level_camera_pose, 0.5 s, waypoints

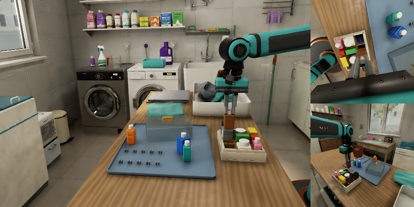R 272 300 877, -1 100 0, -99 -1 16, 15. Base. Camera 1293, -1 29 96, 100 3 0
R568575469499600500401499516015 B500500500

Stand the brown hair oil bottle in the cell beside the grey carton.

R568584468500600500401500517009
